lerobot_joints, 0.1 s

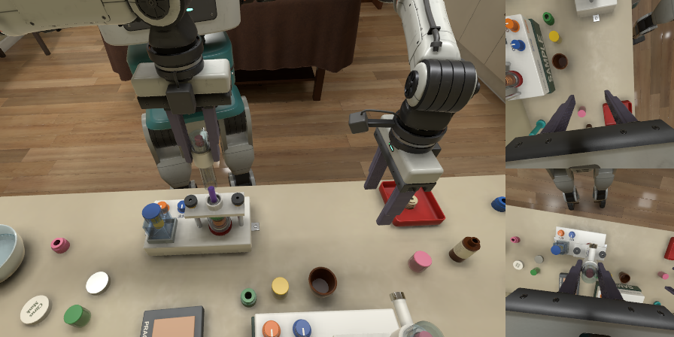R joints 106 9 -92 81 -74 93 -95, 456 10 304, 0 0 -100, 21 98 0, 37. L joints 104 40 -115 67 106 -80 101, 573 324 197, 0 0 -100, -98 21 0, 72. Torso joints 409. Base. Camera 819 29 663, -64 13 -76, 24 97 -4
{"right_j1.pos": 106.5, "right_j2.pos": 8.8, "right_j3.pos": -91.7, "right_j4.pos": 80.9, "right_j5.pos": -74.1, "right_j6.pos": 93.4, "right_j7.pos": -95.4, "right_grip.pos": 29, "left_j1.pos": 103.9, "left_j2.pos": 39.7, "left_j3.pos": -115.2, "left_j4.pos": 67.3, "left_j5.pos": 106.3, "left_j6.pos": -79.6, "left_j7.pos": 101.3, "left_grip.pos": 57, "t1.pos": 408.5, "forward.pos": 0.0, "left.pos": 0.0, "turn_left.pos": 0.0}

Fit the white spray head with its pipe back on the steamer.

{"right_j1.pos": 105.9, "right_j2.pos": 8.9, "right_j3.pos": -92.0, "right_j4.pos": 81.3, "right_j5.pos": -74.6, "right_j6.pos": 92.9, "right_j7.pos": -95.3, "right_grip.pos": 25, "left_j1.pos": 103.9, "left_j2.pos": 39.7, "left_j3.pos": -115.2, "left_j4.pos": 67.3, "left_j5.pos": 106.3, "left_j6.pos": -79.6, "left_j7.pos": 101.3, "left_grip.pos": 57, "t1.pos": 408.5, "forward.pos": -0.2, "left.pos": 0.0, "turn_left.pos": 0.0}
